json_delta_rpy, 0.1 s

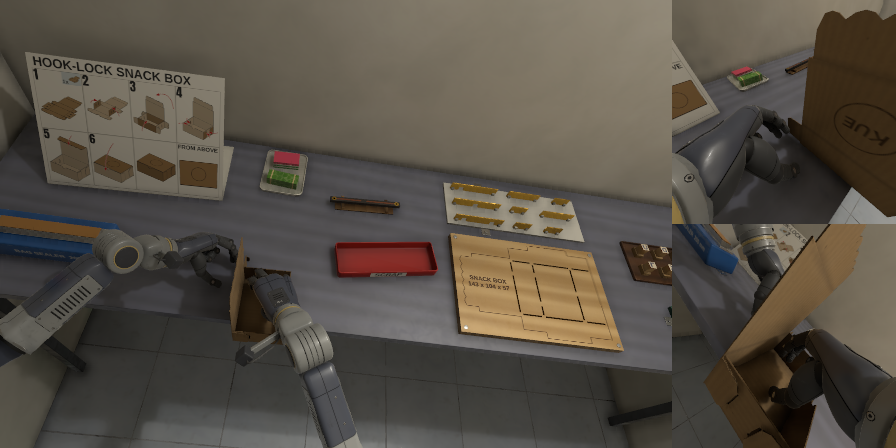R 607 -106 27, 30 17 -94, 80 49 35, 49, tips 15 15 124, 24 79 126, 6 79 126, -10 40 66, -22 39 59. L 660 -14 34, -15 -54 -83, -92 38 -8, 50, tips 15 -14 125, 24 -79 126, 6 -80 125, -10 -41 66, -21 -39 60. Base. Camera 236 -171 884, 57 -8 -82, 8 -99 15

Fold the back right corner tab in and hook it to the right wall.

{"right": {"grip": 0.62}, "left": {"position": {"x": 0.4, "y": 0.4, "z": -0.3}}}
